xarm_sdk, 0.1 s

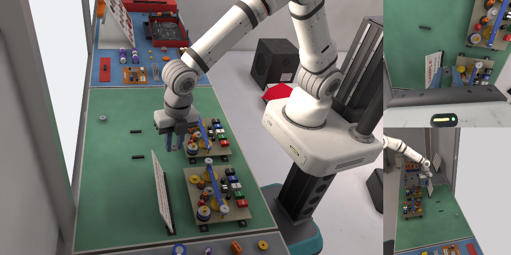R 604 72 139, 0 0 -100, -100 -4 0, 23. Base. Camera 852 659 730, -35 -69 -63, -92 37 10
arm.set_servo_cartesian([603.5, 71.5, 139.1, 179.8, -0.1, -87.8])
arm.set_gripper_position(179)
base.move(0.0, 0.0, 0.0)

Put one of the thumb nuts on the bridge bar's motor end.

arm.set_servo_cartesian([552.6, 55.3, 129.9, 179.0, -0.1, -84.2])
arm.set_gripper_position(0)
base.move(-0.1, 0.0, 0.0)
